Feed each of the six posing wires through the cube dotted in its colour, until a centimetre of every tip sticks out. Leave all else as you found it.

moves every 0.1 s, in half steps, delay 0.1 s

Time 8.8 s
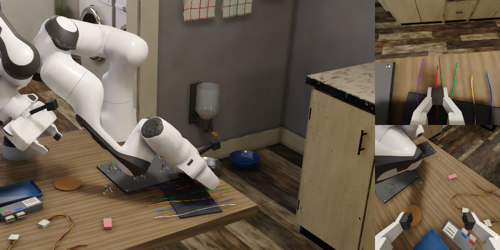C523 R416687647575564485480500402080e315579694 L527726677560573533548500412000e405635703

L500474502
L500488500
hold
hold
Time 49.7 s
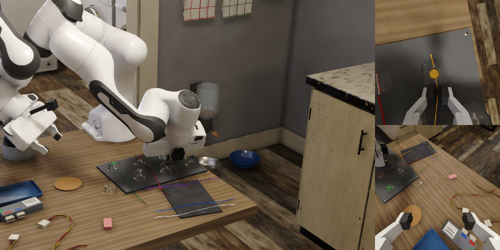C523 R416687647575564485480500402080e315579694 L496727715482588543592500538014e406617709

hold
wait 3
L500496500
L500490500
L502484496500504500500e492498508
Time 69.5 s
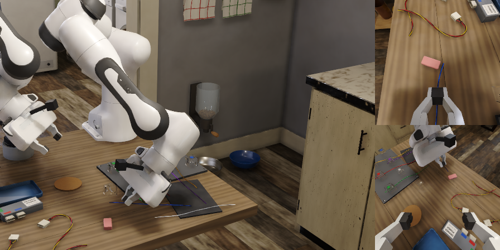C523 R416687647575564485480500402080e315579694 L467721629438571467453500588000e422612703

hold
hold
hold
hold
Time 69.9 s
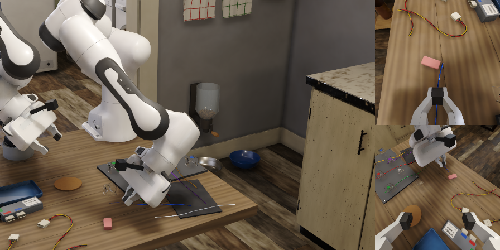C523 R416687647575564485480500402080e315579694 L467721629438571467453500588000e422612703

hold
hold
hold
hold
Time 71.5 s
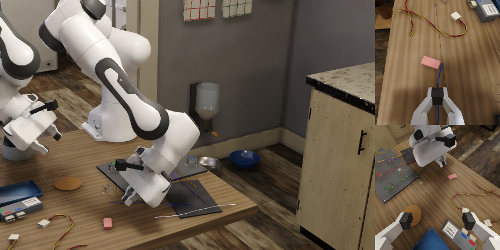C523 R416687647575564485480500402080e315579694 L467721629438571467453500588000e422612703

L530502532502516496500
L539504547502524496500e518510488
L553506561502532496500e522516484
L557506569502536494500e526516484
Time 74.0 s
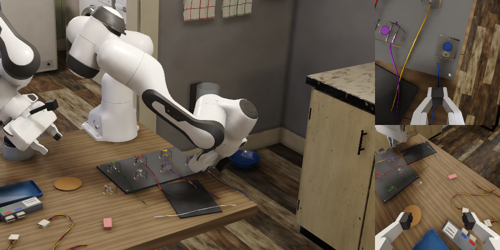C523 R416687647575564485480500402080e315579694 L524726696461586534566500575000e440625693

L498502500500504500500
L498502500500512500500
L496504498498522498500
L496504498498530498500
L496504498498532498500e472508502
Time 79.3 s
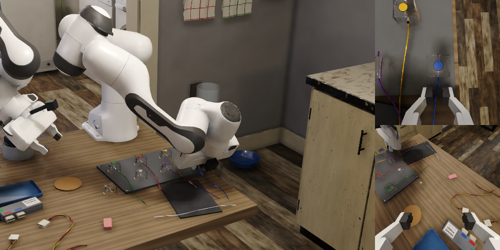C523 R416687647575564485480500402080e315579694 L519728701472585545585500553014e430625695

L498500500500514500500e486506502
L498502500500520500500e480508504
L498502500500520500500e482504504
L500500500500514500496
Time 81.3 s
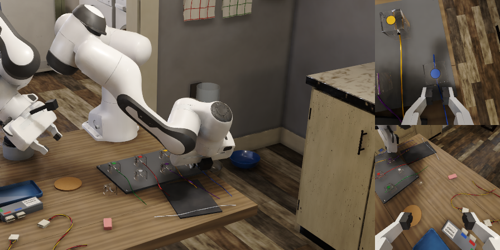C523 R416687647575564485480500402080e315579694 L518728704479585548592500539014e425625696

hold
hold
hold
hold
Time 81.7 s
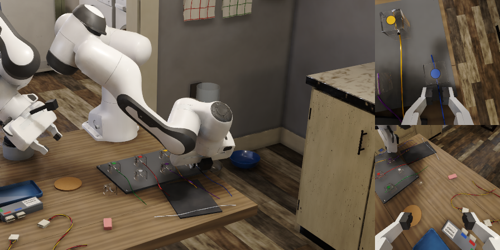C523 R416687647575564485480500402080e315579694 L518728704479585548592500539014e425625696

hold
hold
hold
hold
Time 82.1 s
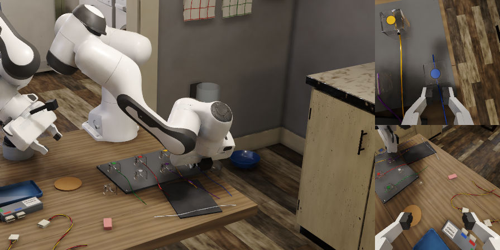C523 R416687647575564485480500402080e315579694 L518728704479585548592500539014e425625696

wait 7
L500496498
L502490496
L502484490500496500500
L498480484502492500500
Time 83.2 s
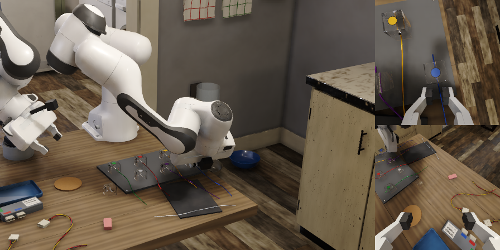C523 R416687647575564485480500402080e315579694 L518727703479585548592500539014e425624697

L494478474502486502500e504498500
L493480462502480502500
L489486454504472502500
L485492448506466504500
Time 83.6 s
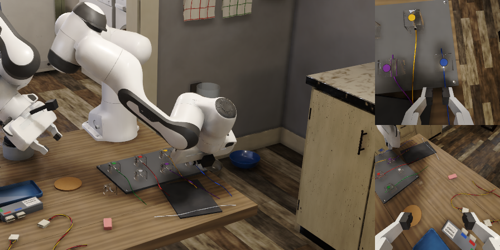C523 R416687647575564485480500402080e315579694 L517722697474584547587500549014e426623697

L485496446506464504500
L485498442504464504494
L485498440502464506500e534504492
L489500440502462506500e534508492
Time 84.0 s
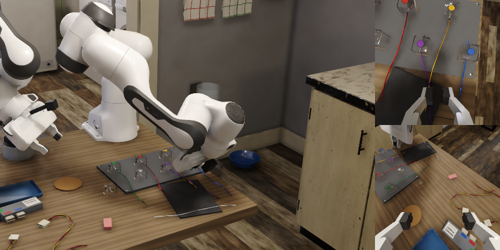C523 R416687647575564485480500402080e315579694 L513721685460582542571499570014e433623695

L489502440502462506500e534506492
L487502440502464506500
L487502440502464506500
L487500440500464506500
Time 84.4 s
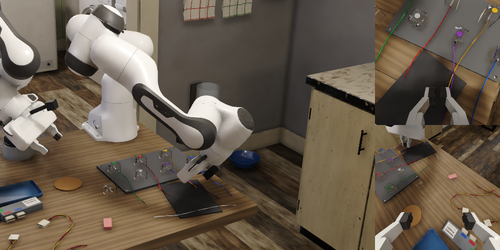C523 R416687647575564485480500402080e315579694 L510721672447579530549499587006e440624694

L489500440500464506500
L489500438500462506500e522504498
L489502438498462506500e518504498
L487502438498464506500e516500500
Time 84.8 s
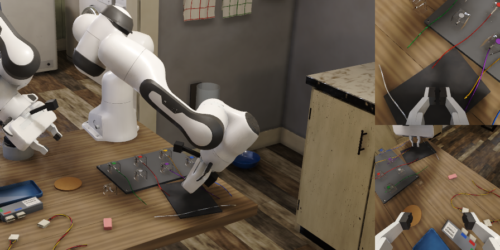C523 R416687647575564485480500402080e315579694 L508721658437577515522499597006e445624693

L489502440498464506500e514498500
L489502440498464506500e510500500
L491506444498464506500e506502500
L491512446498466506500
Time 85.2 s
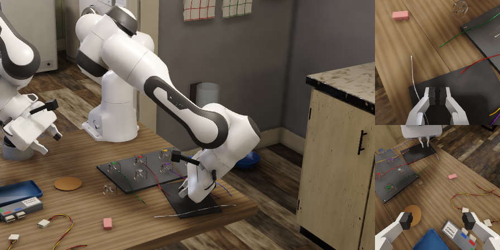C523 R416687647575564485480500402080e315579694 L505722645432574497495499600006e448624693

L491520454498472504500
L492522464496478502500
L494518476498484502500
L500514486498490500500
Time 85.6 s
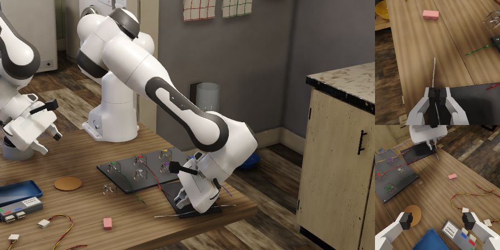C523 R416687647575564485480500402080e315579694 L503725634432571482474499597006e449626693

L500508494498496500500
hold
hold
hold
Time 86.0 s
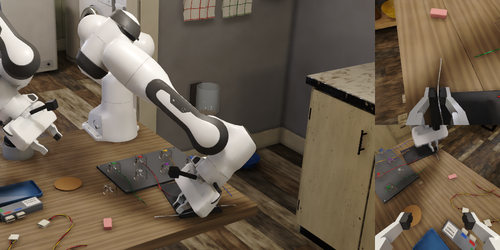C523 R416687647575564485480500402080e315579694 L503727633432571479470500595006e449626693

hold
L496506500
L492512498500502500500
L492518498500504500500
L494518500
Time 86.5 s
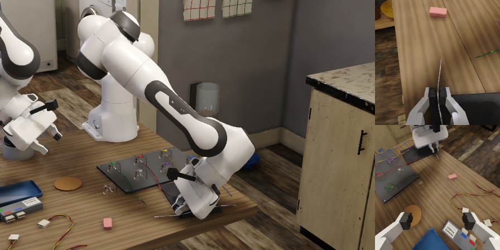C523 R416687647575564485480500402080e315579694 L502729632432571479471500596006e449627693

L496514502500502500500
L498506500
L500502500
L500502500500500500497
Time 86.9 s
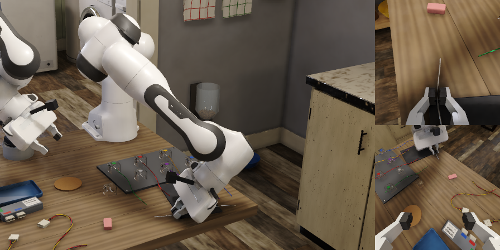C523 R416687647575564485480500402080e315579694 L501731632432571480472500596006e449628692

hold
L498500498
hold
hold
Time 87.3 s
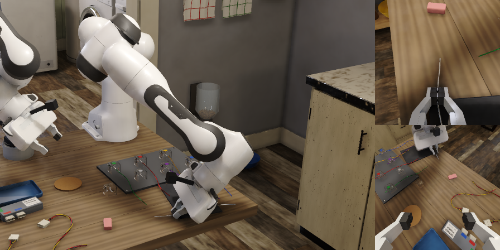C523 R416687647575564485480500402080e315579694 L501731632432571480472500596001e449629692

L500492500e492500500
L500480500
L500466500
L502456502
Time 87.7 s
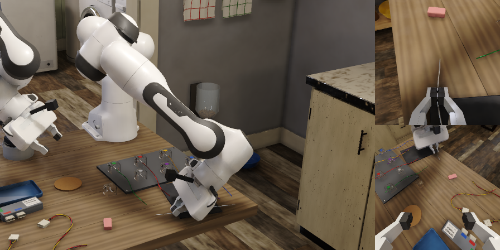C523 R416687647575564485480500402080e315579694 L501728632432571480472500596001e448628692

L500460500
L500474500
L498490500
L500498500
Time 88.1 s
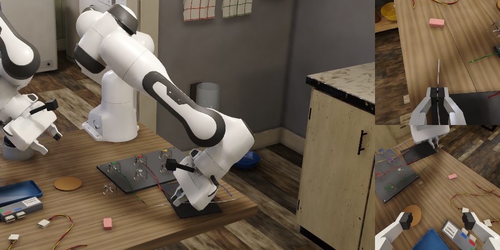C523 R416687647575564485480500402080e315579694 L501721632432571480472500596001e447623694

L500500500
hold
hold
hold
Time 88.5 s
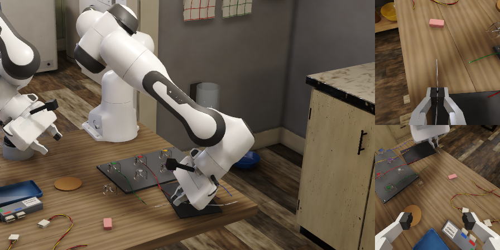C523 R416687647575564485480500402080e315579694 L501721632432571480472500596001e448622694

hold
hold
hold
hold
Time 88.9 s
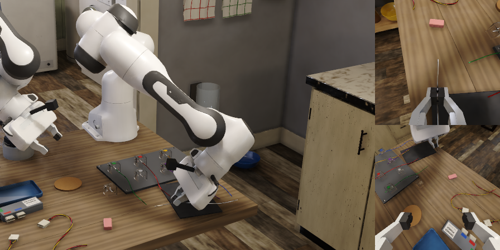C523 R416687647575564485480500402080e315579694 L501721632432571480472500596001e448622694

hold
hold
hold
L498500504500504500500
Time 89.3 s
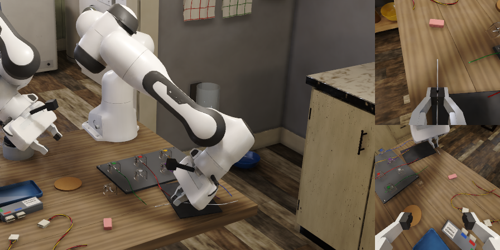C523 R416687647575564485480500402080e315579694 L501721632432571480472500596001e448622694

L496502510500508500500
L492502516500516500500e496508498
L488502524500524500500e494512496
L486504530500532500500
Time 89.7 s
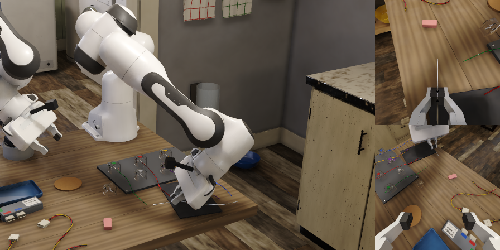C523 R416687647575564485480500402080e315579694 L499721635430571487481500598001e447623694

L486504534500536500500
L484504534500538500500
L484504534502538500500
L484504536502536500500e484510498
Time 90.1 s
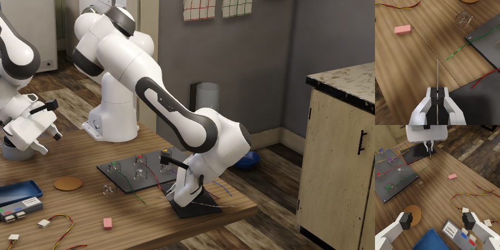C523 R416687647575564485480500402080e315579694 L496722643430571506509501600001e446624693

L484502534500536500500e480510498
L484502534502538500500
L486502534502538500500
L484502534500538500500
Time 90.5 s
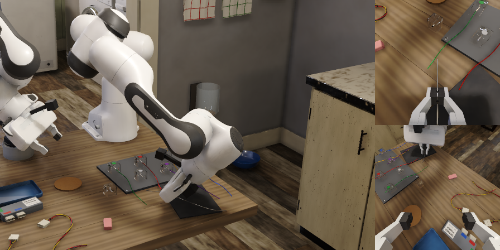C523 R416687647575564485480500402080e315579694 L492723650434571526537500593001e442626693

L486502534500538500500
L486502534502538500500e466506504
L486502534502536498500e460506503
L484504532500536498500e460502507
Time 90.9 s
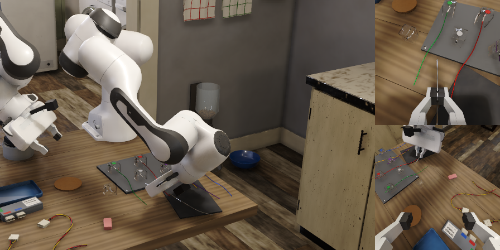C523 R416687647575564485480500402080e315579694 L489723658444571543562500579001e436626694

L486506532500534500500e462500507
L488508530502528500500
L488508526502522500500
L492508516500514498500
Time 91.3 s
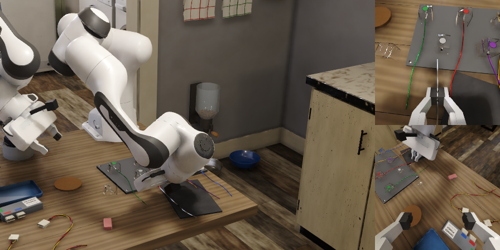C523 R416687647575564485480500402080e315579694 L486724665456571555579501562001e428626695

L494506510500508498500
hold
hold
hold
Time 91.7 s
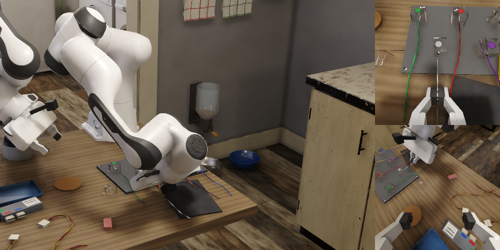C523 R416687647575564485480500402080e315579694 L485726667460571558582500557001e425626696

hold
hold
hold
hold
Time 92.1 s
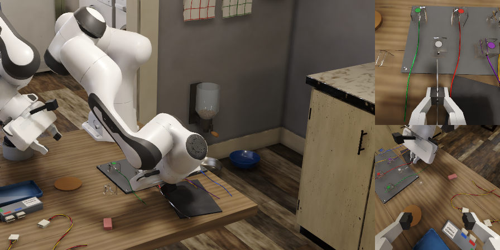C523 R416687647575564485480500402080e315579694 L485726667460571558582500557001e425626696

L498500504498502500500
L498500506498504498500
L496500506498504498500
L494500508496504498500
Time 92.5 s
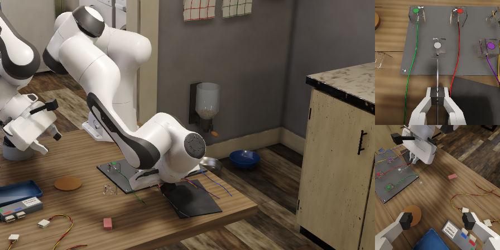C523 R416687647575564485480500402080e315579694 L485726668461572558583500556001e423626697

L494500510
L494500508
L496500508
L494500510
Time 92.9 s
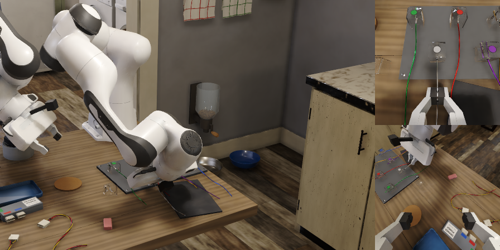C523 R416687647575564485480500402080e315579694 L483726670462573557584500555001e421624698

L494500510
L494500508e488504504
L494500508
L494502510
